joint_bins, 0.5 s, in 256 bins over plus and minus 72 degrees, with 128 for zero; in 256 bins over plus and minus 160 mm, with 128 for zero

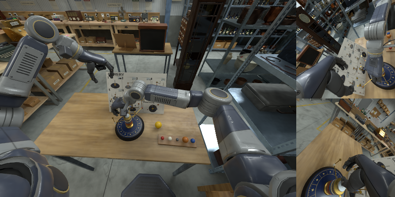R joints 2 81 -87 80 79 -54 2, 437 175 1000, 0 0 -100, 24 97 0, 25, tips 14 33 121, 24 73 125, 6 73 125, -10 40 66, -21 39 59. L joints 54 90 -52 83 97 -92 -19, 513 243 1202, 0 1 -100, -64 77 0, 58, tips 15 -10 125, 24 -83 125, 6 -84 126, -10 -40 66, -21 -39 60. Torso joints 622. Base. Camera 114 6 1484, 69 3 -72, 4 -100 0

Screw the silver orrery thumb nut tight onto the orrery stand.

125 123 138 112 155 115 68 117 129 121 129 128 128 128 128 128 128 128 128 128 128 128 128 128 128 128 128 128 128 128 156 128 128 128 128 128 128 128 128 128 128 128 128 128 128 128 128 128 128 128
